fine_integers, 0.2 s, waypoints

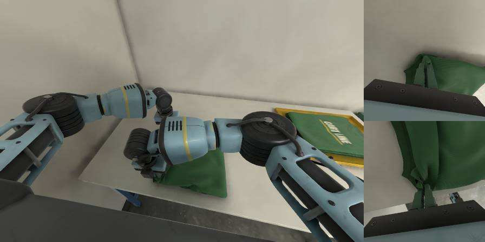R 347 137 52, 0 -10 -99, 0 -99 10, 4. L 571 128 55, 1 -14 -99, 0 -99 14, 5. Base. Head 9 46. Camera 177 12 548, 69 11 -72, 15 -99 0
34725,13677,5161,30396,-45,-1,441,57125,12766,5470,30011,59,84,468,0,0,0,1518,7981

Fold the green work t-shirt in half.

34878,13338,4056,30367,-78,41,454,57115,12159,4369,29996,-37,115,426,0,17,0,1518,7888
